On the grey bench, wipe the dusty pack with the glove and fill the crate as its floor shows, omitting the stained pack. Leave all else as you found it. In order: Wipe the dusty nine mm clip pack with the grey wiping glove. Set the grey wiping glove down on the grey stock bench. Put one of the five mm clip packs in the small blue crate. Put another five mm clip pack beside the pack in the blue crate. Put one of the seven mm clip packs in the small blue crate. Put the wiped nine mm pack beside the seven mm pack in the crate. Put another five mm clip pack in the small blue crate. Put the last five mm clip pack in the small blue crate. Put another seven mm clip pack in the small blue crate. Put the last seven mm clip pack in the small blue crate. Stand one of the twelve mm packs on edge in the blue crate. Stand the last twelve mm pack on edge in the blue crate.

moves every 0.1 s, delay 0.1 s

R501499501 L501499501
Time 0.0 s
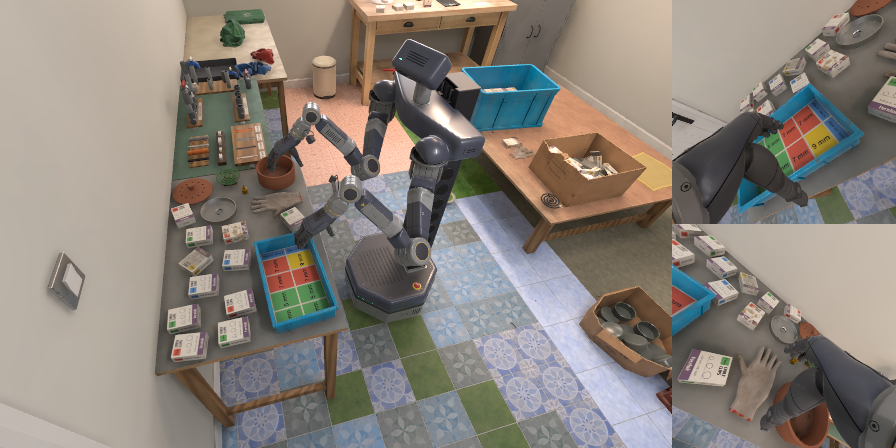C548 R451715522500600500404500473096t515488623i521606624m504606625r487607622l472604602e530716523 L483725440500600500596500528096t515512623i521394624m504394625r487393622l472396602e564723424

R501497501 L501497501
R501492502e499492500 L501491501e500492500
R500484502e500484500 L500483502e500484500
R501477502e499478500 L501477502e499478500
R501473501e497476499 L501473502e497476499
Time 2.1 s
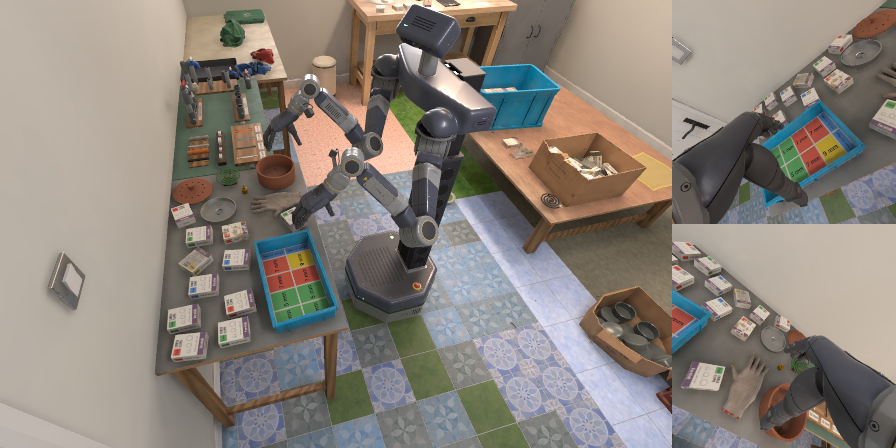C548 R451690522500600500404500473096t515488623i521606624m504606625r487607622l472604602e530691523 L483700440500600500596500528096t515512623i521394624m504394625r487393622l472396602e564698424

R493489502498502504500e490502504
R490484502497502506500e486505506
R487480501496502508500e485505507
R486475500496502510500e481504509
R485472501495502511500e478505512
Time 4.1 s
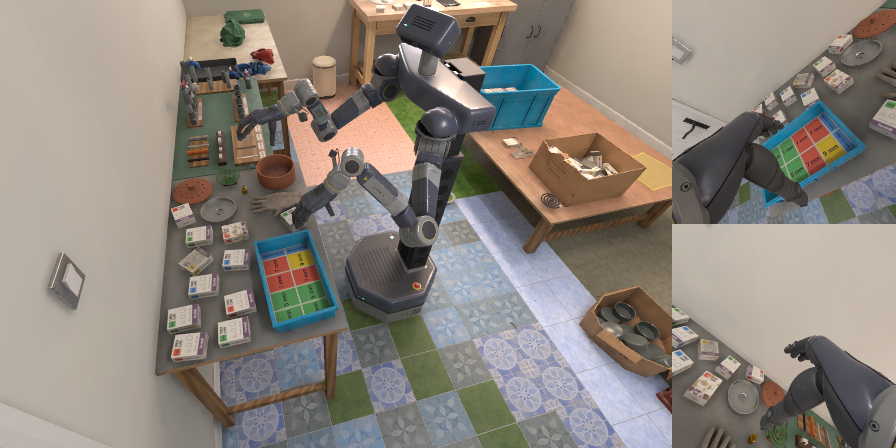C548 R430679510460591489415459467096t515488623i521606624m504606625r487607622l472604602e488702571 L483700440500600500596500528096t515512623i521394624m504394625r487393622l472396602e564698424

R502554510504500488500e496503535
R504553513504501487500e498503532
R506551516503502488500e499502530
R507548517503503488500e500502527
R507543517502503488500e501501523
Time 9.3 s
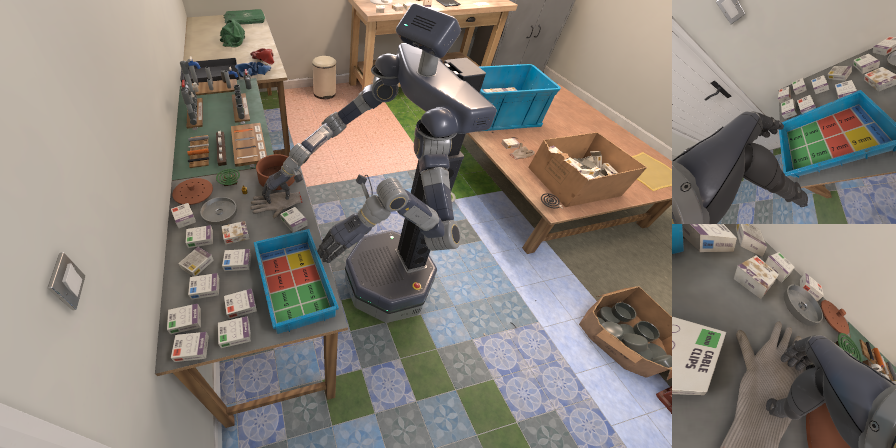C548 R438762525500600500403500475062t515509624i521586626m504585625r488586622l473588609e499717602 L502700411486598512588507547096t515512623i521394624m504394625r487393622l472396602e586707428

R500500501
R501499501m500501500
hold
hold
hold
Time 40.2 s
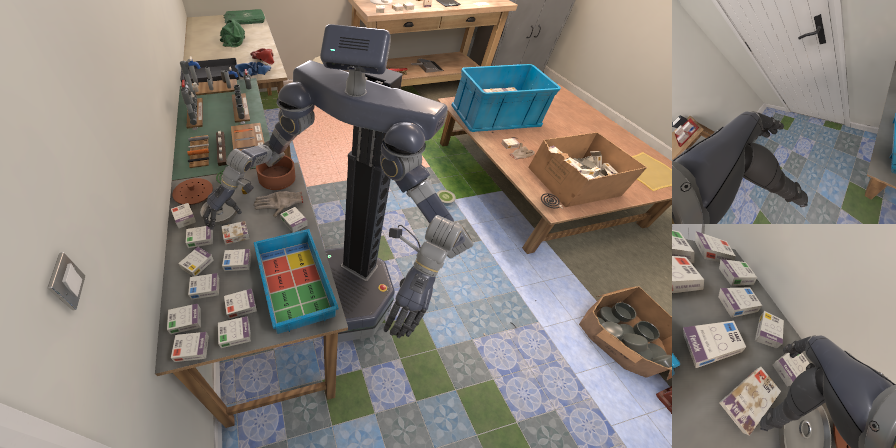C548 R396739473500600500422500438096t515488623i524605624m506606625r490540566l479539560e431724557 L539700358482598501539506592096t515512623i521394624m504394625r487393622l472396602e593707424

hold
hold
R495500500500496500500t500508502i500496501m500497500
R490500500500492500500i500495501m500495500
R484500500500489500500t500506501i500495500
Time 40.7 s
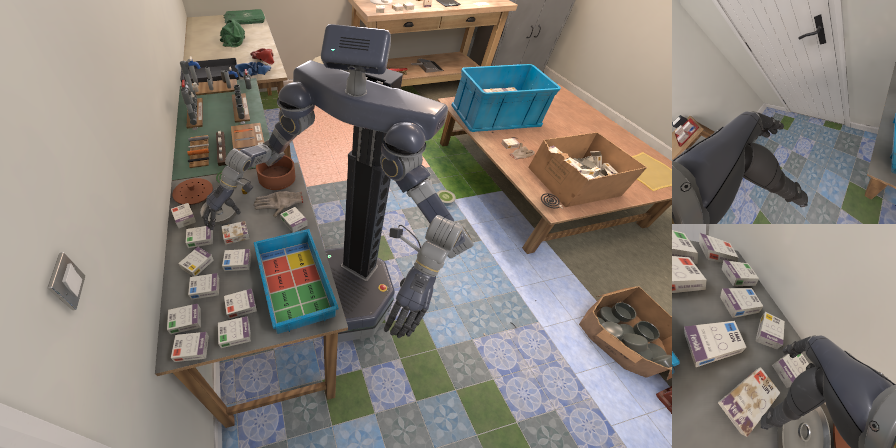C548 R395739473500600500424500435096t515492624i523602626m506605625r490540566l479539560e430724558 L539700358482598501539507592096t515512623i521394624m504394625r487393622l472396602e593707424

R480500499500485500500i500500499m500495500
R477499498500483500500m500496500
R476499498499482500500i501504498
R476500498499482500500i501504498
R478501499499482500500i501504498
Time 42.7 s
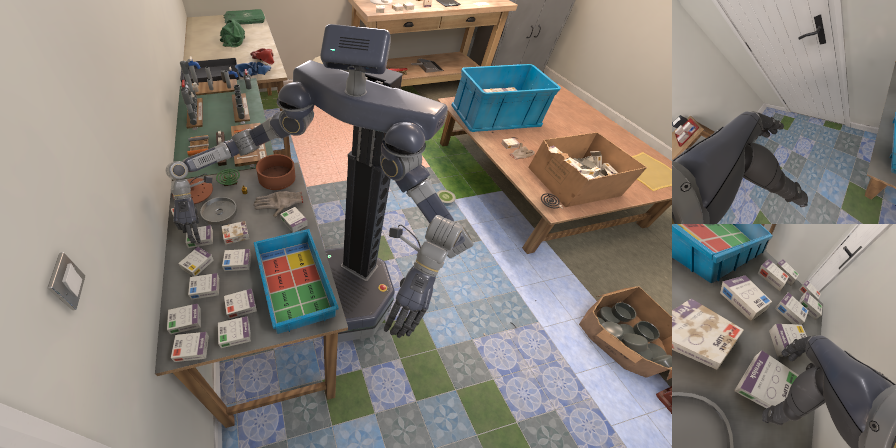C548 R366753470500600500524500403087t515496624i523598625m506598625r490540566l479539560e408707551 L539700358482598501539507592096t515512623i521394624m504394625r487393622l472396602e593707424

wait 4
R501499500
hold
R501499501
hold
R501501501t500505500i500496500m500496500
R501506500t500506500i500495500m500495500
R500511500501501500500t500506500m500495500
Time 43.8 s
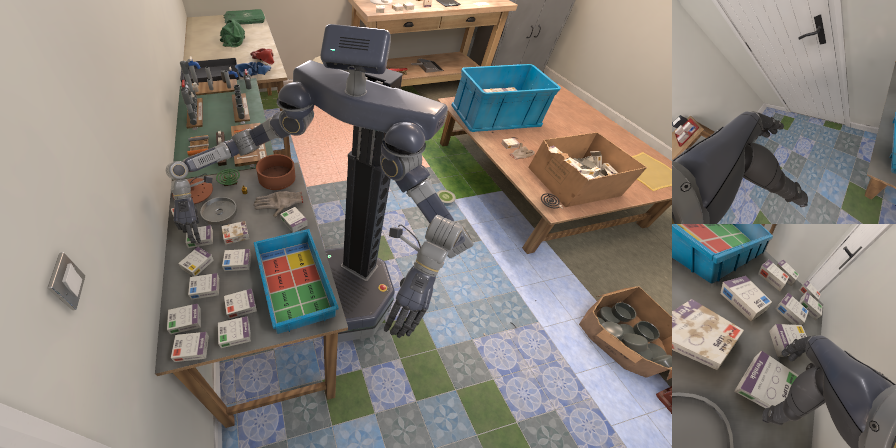C548 R366753470500600500524500403085t515497624i523597626m506597625r490540566l479539560e408707551 L539700358482598501539507592096t515512623i521394624m504394625r487393622l472396602e593707424

R500511501t500506500i500496500m500495500e501501500
R500509501t500506500i500495500m500495500e501501500
Rt500501500m500495500e501501500
R501501501i500495500m501500500
Rt500507500i500498500m500498500r500500499l500500499
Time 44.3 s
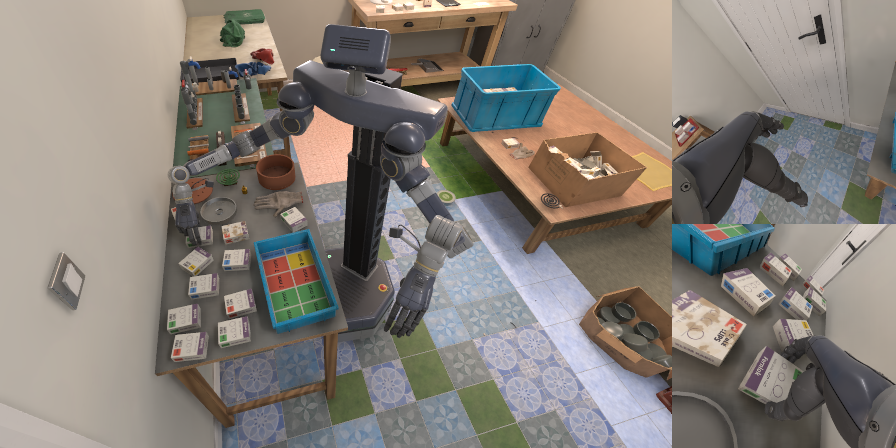C548 R366758470500600501523500403070t515504624i523590625m506590625r490540566l479539560e408708551 L539700358482598501539507592096t515512623i521394624m504394625r487393622l472396602e593707424

Rt500516500i500496500m500495499r500500497l500500497
Rt501522499i500494500m500491499l501500497
Rt501519499i500492500r500500497
Rt501519499i499490500m500490499r500500497l501501498
Rt501518499r500500497l501500498
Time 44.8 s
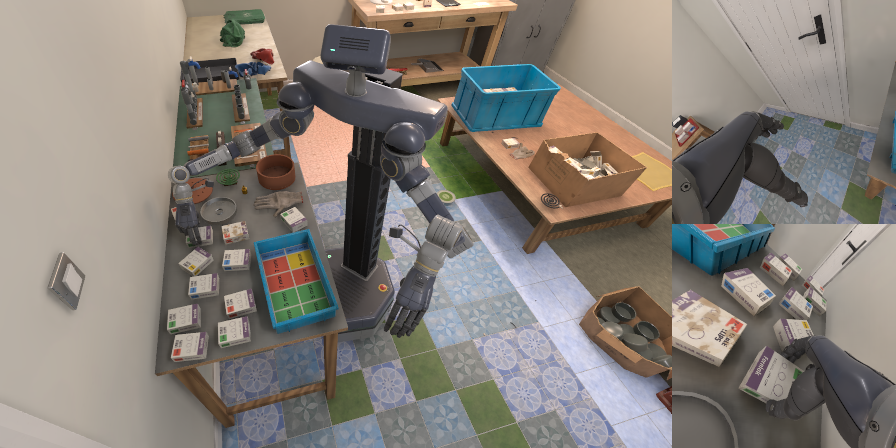C548 R366758470500600501523501403066t515508624i524589625m507589625r490540563l479539557e408708551 L539700358482598501539507592096t515512623i521394624m504394625r487393622l472396602e593707424

Rr500500497l500500498
Rr500500497l500500498
R500498501
R500492501r500501497l500501498
R501483500
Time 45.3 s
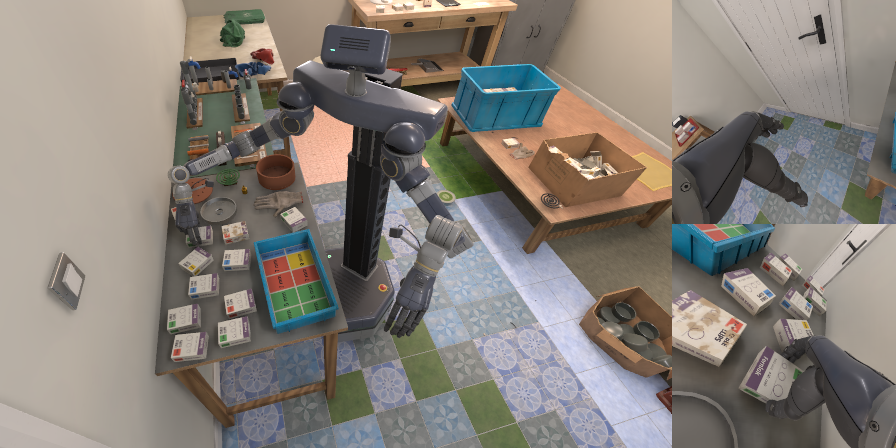C548 R366757470500600501523501403066t515507624i523589625m507589625r490540559l479540553e408708551 L539700358482598501539507592096t515512623i521394624m504394625r487393622l472396602e593707424

R502470500
R506462498r499501499l500501499e492486505
R520464490499499500500e494489504
R535473481e498496500
R544482476500499500500r500501499e500502496
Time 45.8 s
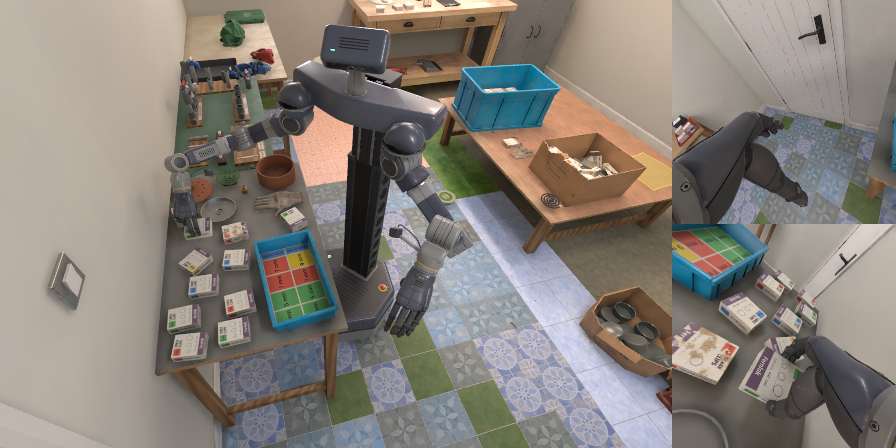C548 R372741467500600500523500403066t515507624i523589625m507589625r490542557l478541552e406704553 L539700359482598501539507592096t515512623i521394624m504394625r487393622l472396602e593707424

R548489474e500505493
R549494473500499500500e500506489
R548497474e499505486
R548499474500499500500e498504483
R548499474e498504480
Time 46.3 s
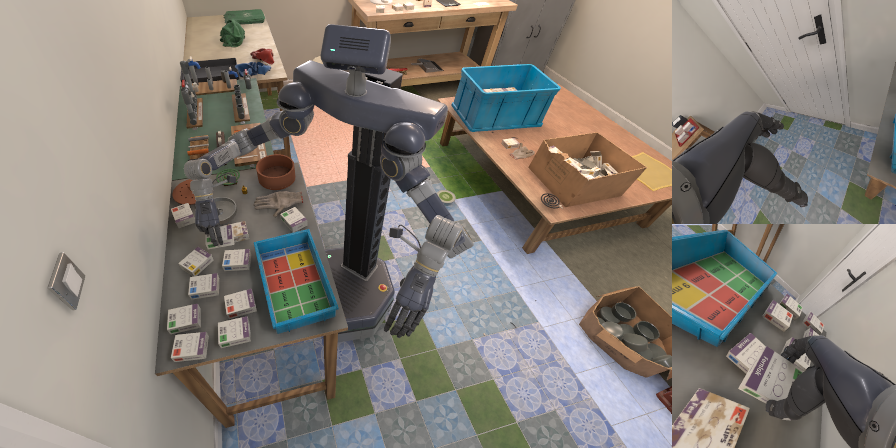C548 R397737451500600501525501403066t515507624i523589625m507589625r490542556l478541551e406706549 L539700358482598501539507592096t515512623i521394624m504394625r487393622l472396602e593707424

R548499474499499500500e497503477
R548499474499498500500
R548500474
R547499474
R548499474500499500500e499500463
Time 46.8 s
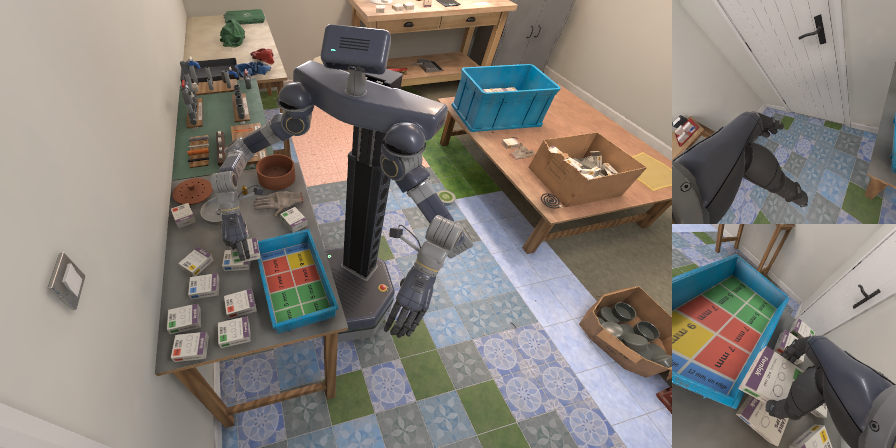C548 R423737436499600500527500404066t515507624i523589625m507589625r490542556l478541551e404708536 L539700358482598501539507592096t515512623i521394624m504394625r487393622l472396602e593707424

R548499474e500498461
R547499474e504498459
R547499474499499499500e507498458
R547499474e510497457
R548499474499499500500e514496455
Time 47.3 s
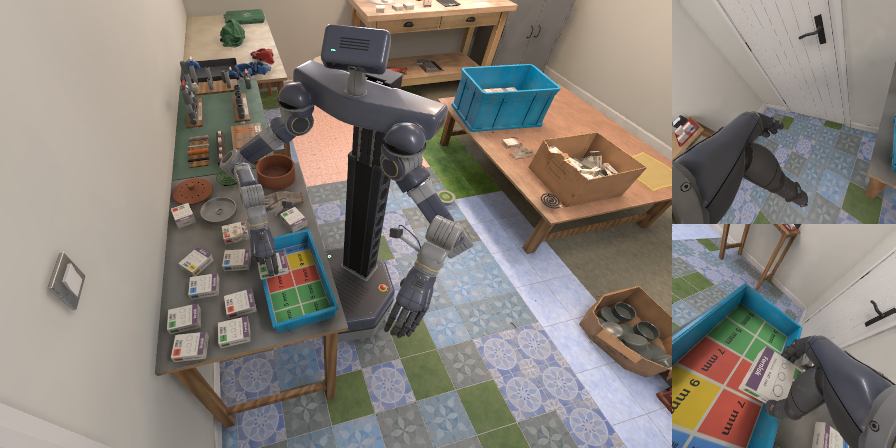C548 R449737420500600501529500404066t515507624i523589625m507589625r490542556l478541551e405707514 L539700358482598501539507592096t515512623i521394624m504394625r487393622l472396602e593707424

R547499474e517494455
R546499475500499500500e520493457
R544499477e522493461
R540499479499499500500e522494466
R531499484e518495475
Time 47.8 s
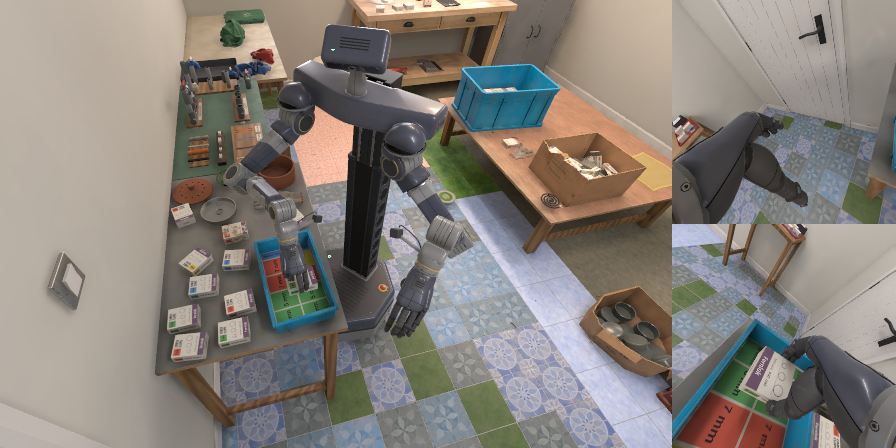C548 R474737405500600501530501405066t515507624i523589625m507589625r490542556l478541551e414703490 L539700358482598501539506592096t515512623i521394624m504394625r487393622l472396602e593707424

R521499489e514496483
R510499495e508498491
R503499500
hold
hold
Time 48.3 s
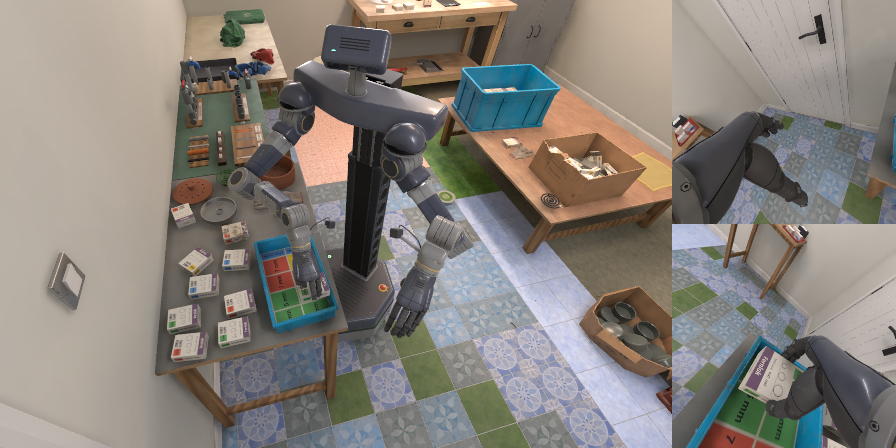C548 R482737401499600500531501405066t515507624i523589625m507589625r490542556l478541551e420702481 L539700358482598501539507592096t515512623i521394624m504394625r487393622l472396602e593707424

hold
hold
R500508503
R500517504500499499500
R501523504
R502525503500500500500
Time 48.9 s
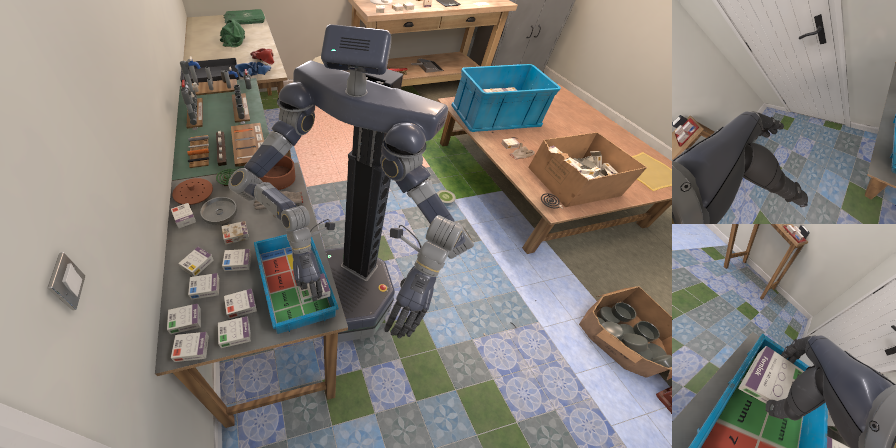C548 R482741401500600500531500405066t515507624i523589625m507589625r490542556l478541551e421704483 L539700358482598501539507592096t515512623i521394624m504394625r487393622l472396602e593707424

R502524502
R501522502e503506503
R500519502
R500516502
R500509502
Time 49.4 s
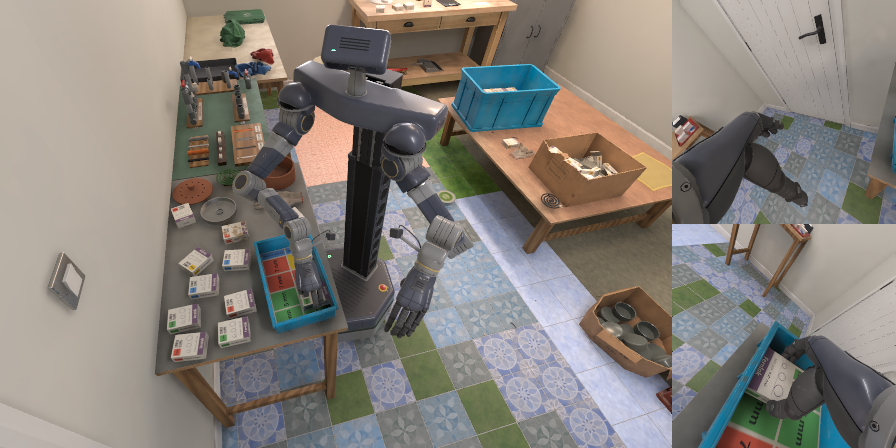C548 R482754402500600501531501405066t515507624i523589625m506589625r490542556l478541551e422709486 L539700358482598501539506592096t515512623i521394624m504394625r487393622l472396602e593707424

hold
hold
R500500501t502514499i500493500m500493499
Rt501505500i500498500m500497500
Rt500499500i500501500m500501500
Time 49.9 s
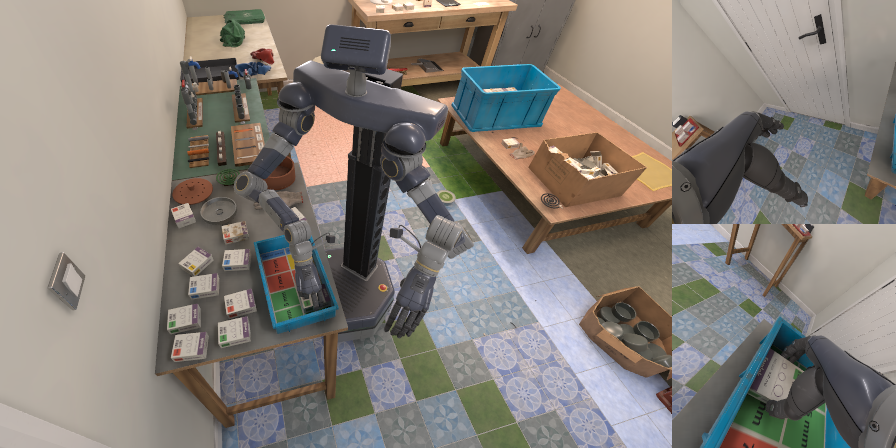C548 R482756402500600501531501405068t515506624i523589625m506589625r490542556l478541551e423710486 L539700358482598501539507592096t515512623i521394624m504394625r487393622l472396602e593707424

Rt500498500i500502500m500502500
Rt500497500i500503500m500503500
R500498502t500497500i500504500m500504500
R500490502t500491500i500508500m500508500r500500503l500499502
R499481501500499500500i500506500m500506500r500499504l501498506
R499472502500495500500i500503500r500500505
R498469506500490500500r500500504l500499502
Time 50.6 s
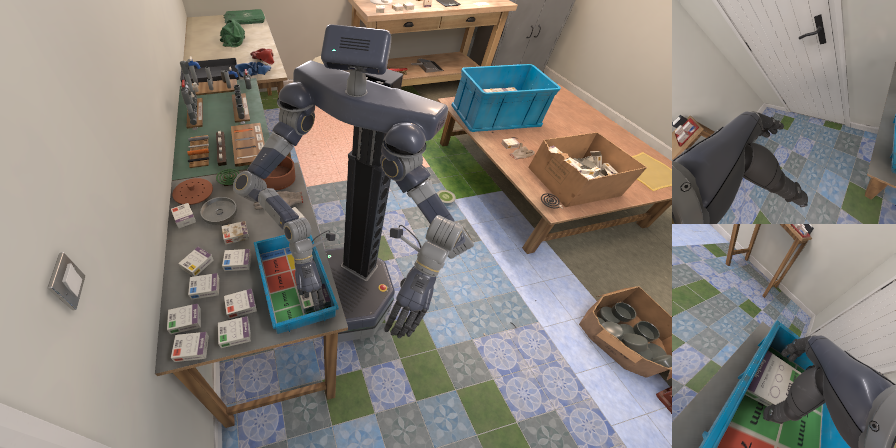C548 R483752402500600501532501405086t515497624i523598625m506598625r490542559l478540554e422709485 L539700358482598501539507592096t515512623i521394624m504394625r487393622l472396602e593707424

R495477517500485500500r500500503l500500502
R492487528500481500500e481495516
R489495536500480500500r500500502e479499523
R488498539500481500500l500500502e481502527
R489500540501481500500
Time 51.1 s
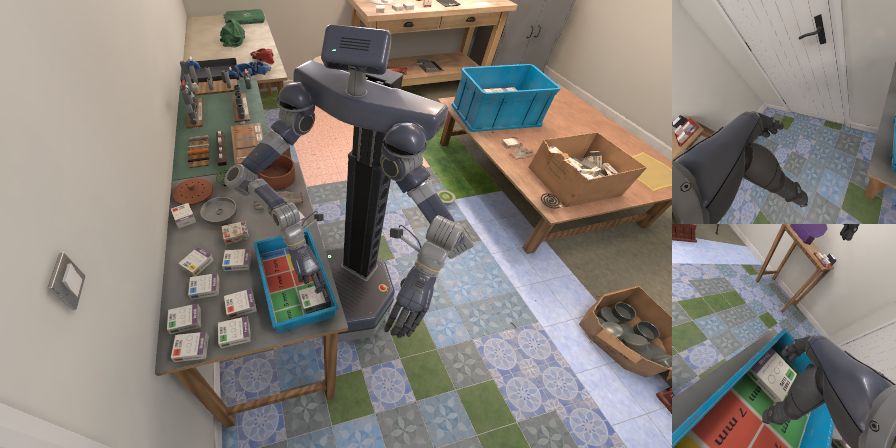C548 R479742412500600500557500418088t515495624i523598625m506598625r490542563l478539558e414705491 L539700358482598501539506592096t515512623i521394624m504394625r487393622l472396602e593707424

R489500539501480500500r500499501
R489500539500480500500
R488500540500481499500r500499501l501500500
R488500540501481499500r500499501
R488500540501480500500e490497524
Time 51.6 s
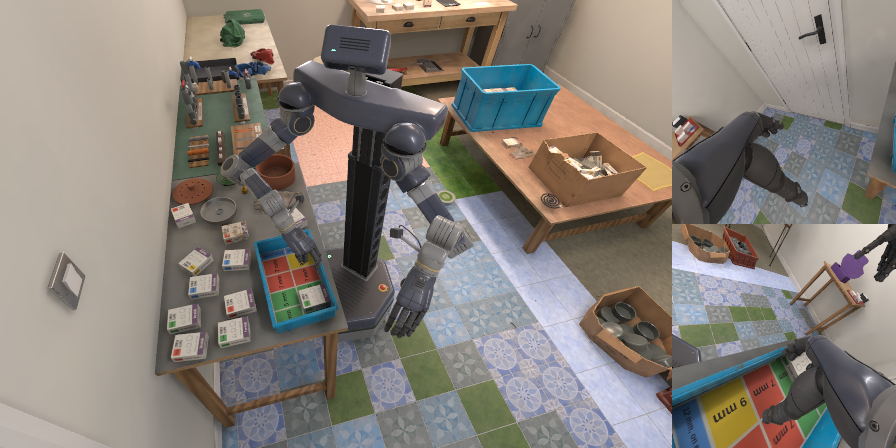C548 R474742433500600500583500444088t515495624i523598625m506598625r490541565l478539560e407707508 L539700358482598501539506592096t515512623i521394624m504394625r487393622l472396602e593707424

R488500540501480501500e490495523
R488500539501481500500e493497523
R489501539501481500500e494498523
R489501540501480500500e495497522
R488500540500480500500e495495522
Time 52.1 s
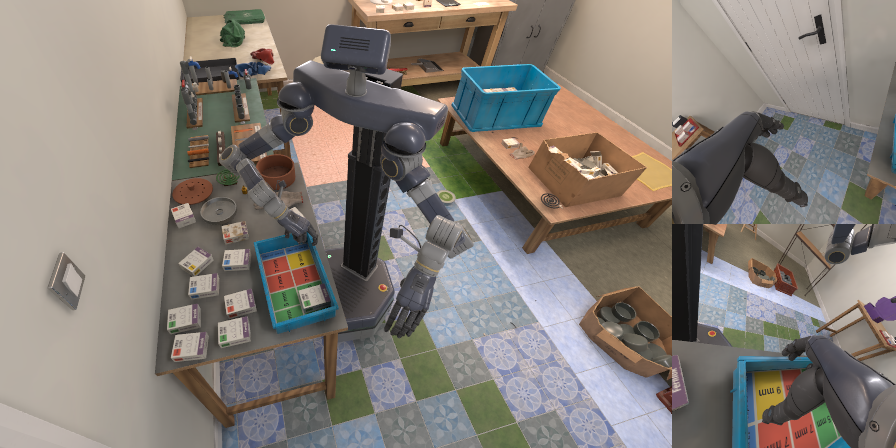C548 R468742455500600500597500477088t515495624i523598625m506598625r490540566l479539559e403706522 L539700358482598501539506592096t515512623i521394624m504394625r487393622l472396602e593707424

R488500539500481500500
R488500539501481501500
R488500539501480501500
R488500539501480500500
R488500539501481500500
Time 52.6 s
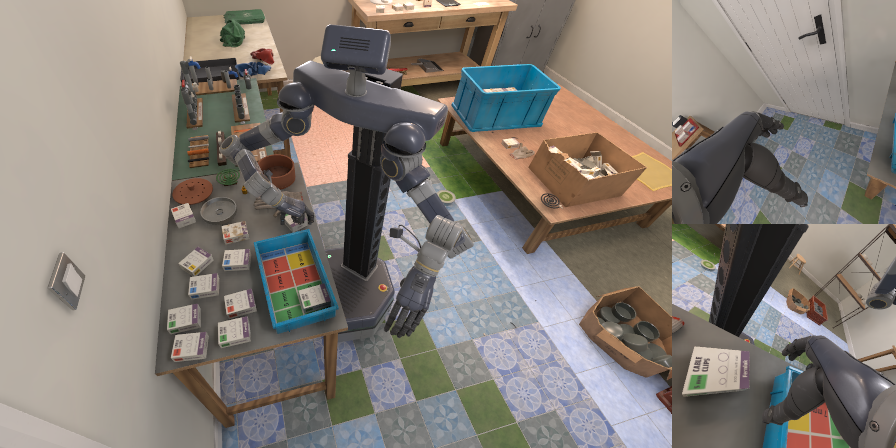C548 R462742476500600500599500515088t515495624i523598625m506598625r490540566l479539559e401704534 L539700358482598501539507592096t515512623i521394624m504394625r487393622l472396602e593707424

R488502537501481500500
R490505533500481500500e498490515
R494513523500482500500e498493506
R496521513501484501500
R498521505501488501500
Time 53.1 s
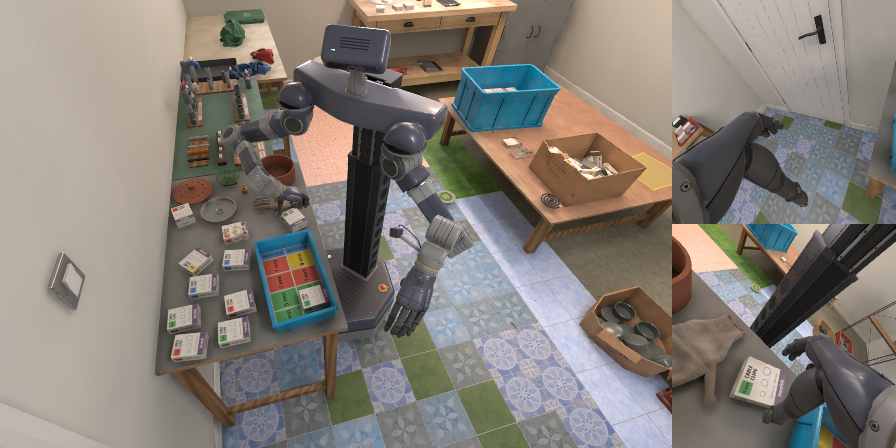C548 R457745493501600499587500549088t515495624i523598625m506598625r490540566l479539559e401699544 L539700359482598501539507592096t515512623i521394624m504394625r487393622l472396602e593707424

R500517501500492500500
R501509501500496500500
hold
R500500501
hold
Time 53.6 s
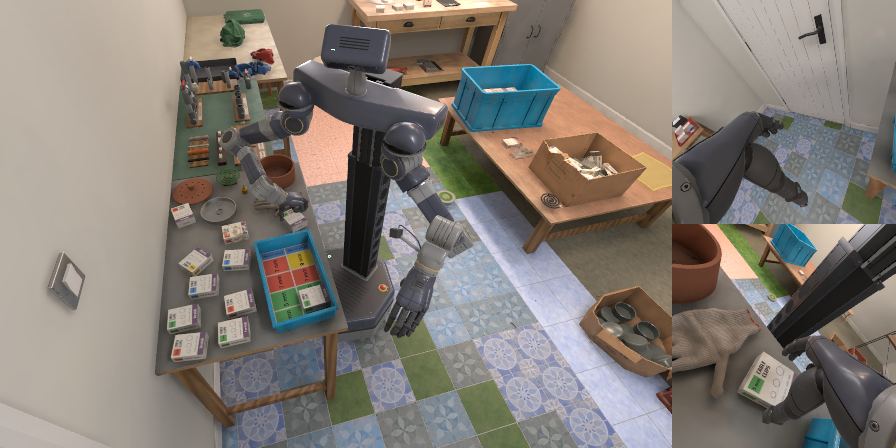C548 R457752495500600500580500560088t515495624i523598625m506598625r490540566l479539559e401701541 L539700358482598501539506592096t515512623i521394624m504394625r487393622l472396602e593707424

R500501501t500505500i500495500m500496500
R502506500m500495500
R503511499499500500500t500505500i500495500m500495500
R502512500t500505500i500495500m500495500
R500510501t500505500i500495500m500495500
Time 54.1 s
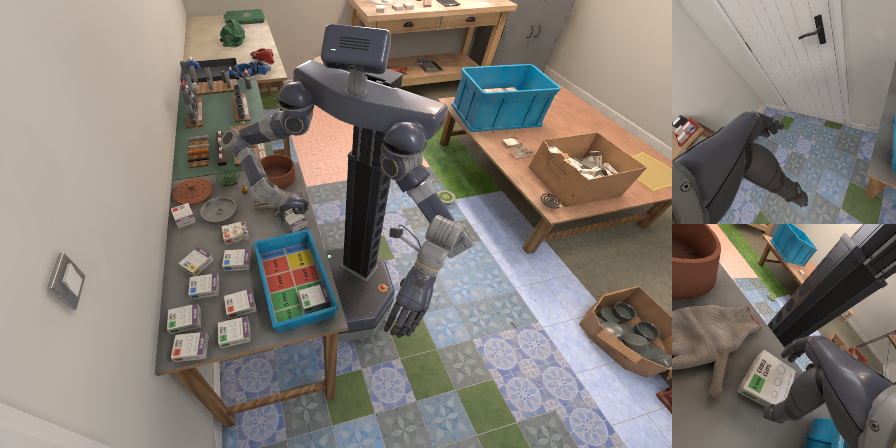C548 R457755494500600500580500560078t515500624i523593625m506594625r490540566l479539559e401702541 L539700358482598501539507592096t515512623i521394624m504394625r487393622l472396602e593707424

R500505501t500505500i500495500m500495500
Rt500505500i500495500m500495500
Rt500501500i500499500m500499500
Rt500508500i500496500m500497499r500500499l500500499
Rt501515500i500493500m500494499r500500497l500500497
Rt501519499i500491500m500492499
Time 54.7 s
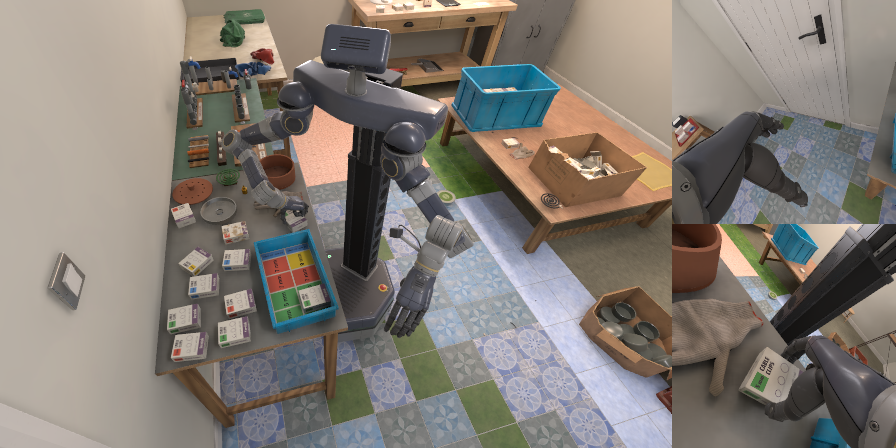C548 R457758494500600500580500560069t515504624i524588625m506589625r490540566l479539559e402702541 L539700358482598501539507592096t515512623i521394624m504394625r487393622l472396602e593707424

Rr500500497l501500497
Rt501519499i499489500m500490499r500500497l501501498
Rl501501498
Rr500500497l500500498
R500498501
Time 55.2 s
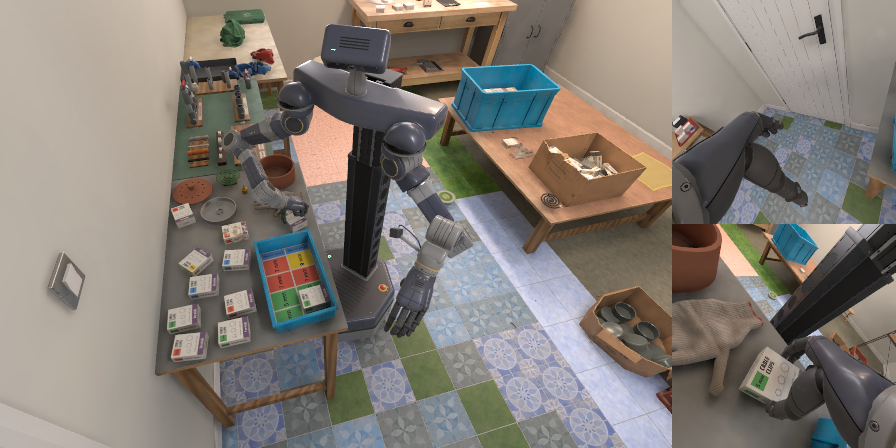C548 R457758494500600500580500560066t515506624i524587625m507588625r490540561l479540555e402702541 L539700358482598501539507592096t515512623i521394624m504394625r487393622l472396602e593707424

R500492501r500501497l500500498
R500484501
R500475501500502499500
R500468501500505499500r499501498l500501499
R501470498500511499500
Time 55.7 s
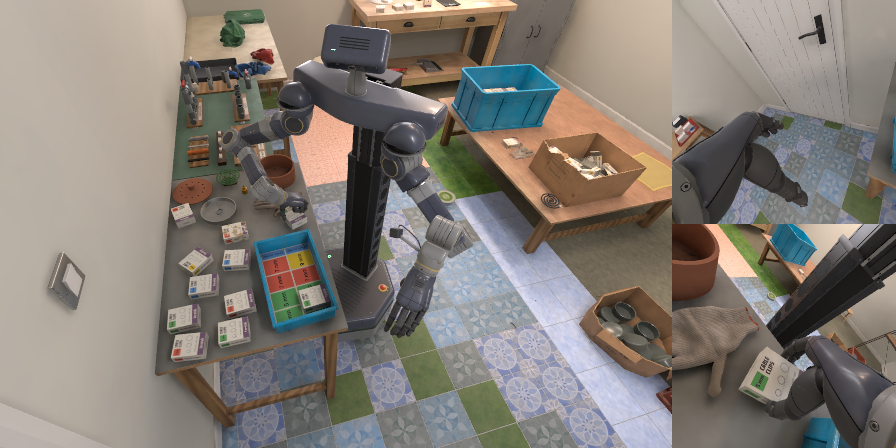C548 R457751494500600500581500559066t515506624i524587625m507587625r490541558l479540553e401701541 L539700358482598501539507592096t515512623i521394624m504394625r487393622l472396602e593707424

R502476494500516499500
R502482490499518498500r500502499l500501499e501499509
R503486487499518498500
R504489484499518498500
R506491481499518498500
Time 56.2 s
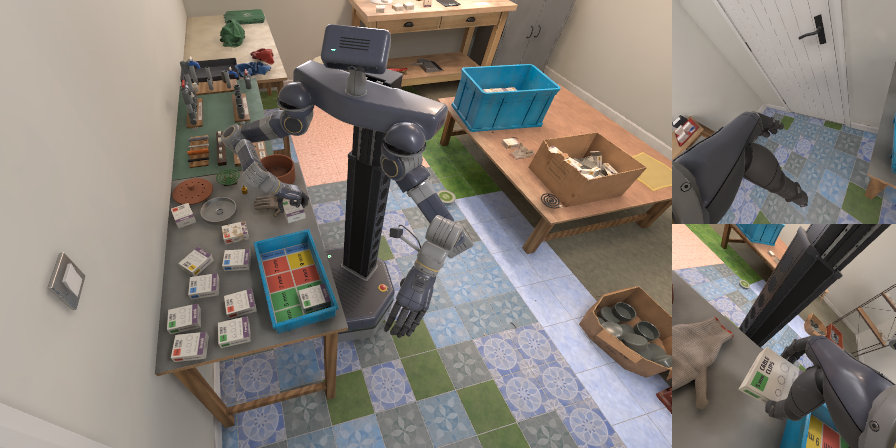C548 R458739489503600498594498534066t515506624i524587625m507587625r490543556l478542551e401700545 L539700358482598501539507592096t515512623i521394624m504394625r487393622l472396602e593707424

R506493479500519498500
R506495477500518498500
R507497475499518498500
R507499474498518498500
R507499474499518498500e502506493
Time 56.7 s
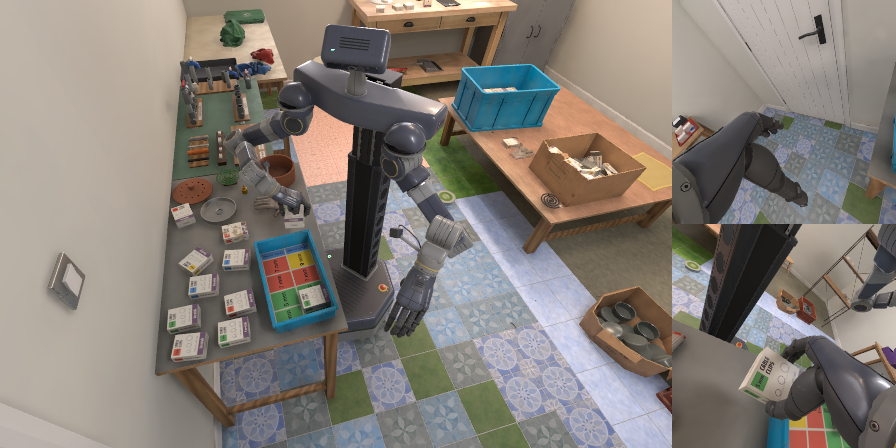C548 R461735477506600496600494500066t515506624i524587625m507587625r490543556l478542551e403704543 L539700358482598501539507592096t515512623i521394624m504394625r487393622l472396602e593707424

R507499474499518498500e502505491
R507500473499518498500e503507491
R508500473499519498500e504508490
R508499473499519498500
R507499473498518498500
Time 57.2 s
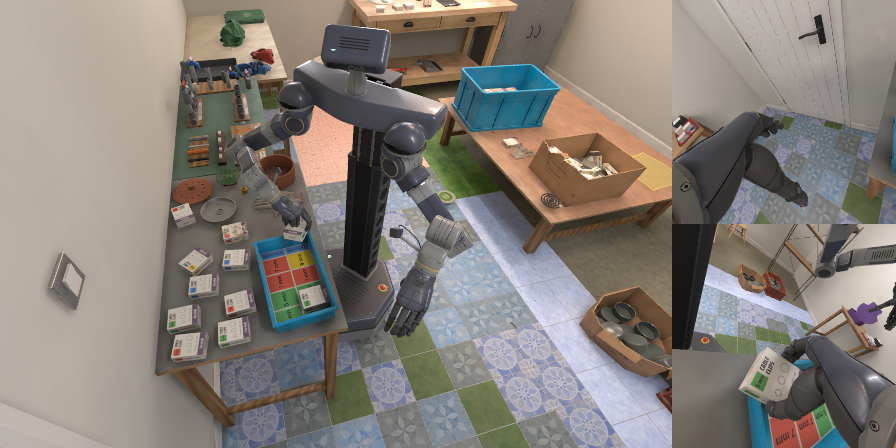C548 R465736461508599493594491466066t515506624i524587625m507587625r490543556l478542551e404707537 L539700358482598501539507592096t515512623i521394624m504394625r487393622l472396602e593707424

R507499473498518498500
R507499474499518498500
R508499474499518498500
R508499473499518498500
R508499473499519498500
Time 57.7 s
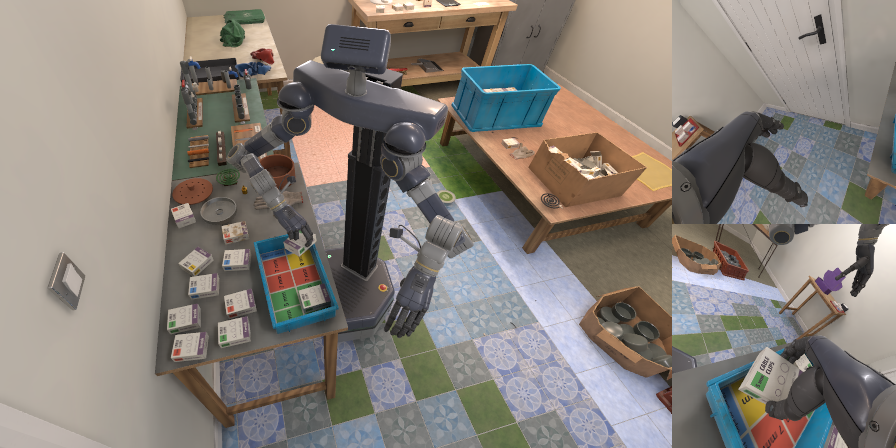C548 R469735446508599489576487437066t515506624i524587625m507587625r490543556l478542551e407712530 L539700358482598501539507592096t515512623i521394624m504394625r487393622l472396602e593707424

R507500474499519498500
R507499474499518498500
R507499474499518499500
R507499475499517499500
R506499478499515498500
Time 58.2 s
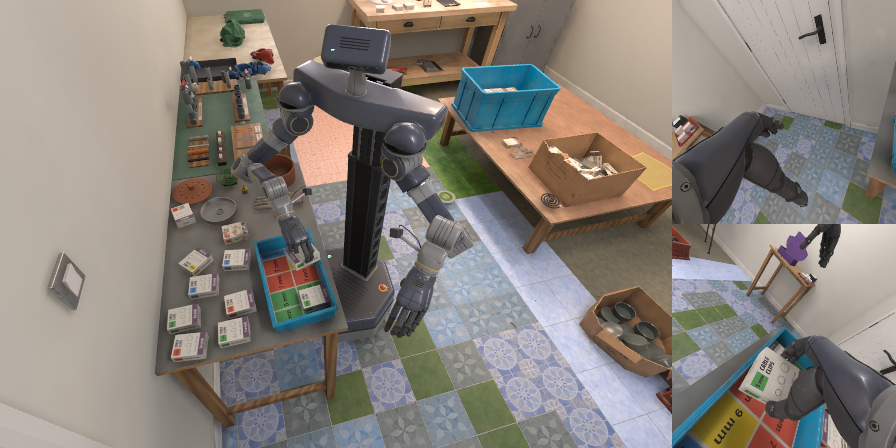C548 R473736430507599486549484415066t515506624i524587625m507587625r490543556l478542551e413717518 L539700358482598501539507592096t515512623i521394624m504394625r487393622l472396602e593707424

R505499484499512498500
R503499490499509499500
R501499495
hold
R500499501499500500500
